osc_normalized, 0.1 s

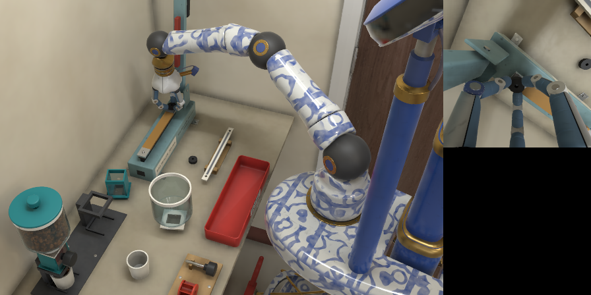R 669 -116 889, 2 -13 -99, -32 94 -13, 21, tips 0 -19 146, 16 8 146, -15 10 146. Base. Camera -165 931 2022, 37 -60 -71, -85 -52 -1

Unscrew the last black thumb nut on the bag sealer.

[0.000, 0.000, -0.002, 0.002, -0.002, -0.003, 0.92, 0.000, -0.008, 0.006, 0.015, 0.010, 0.013, -0.016, 0.009, 0.013, 0.000, 0.000, 0.000]
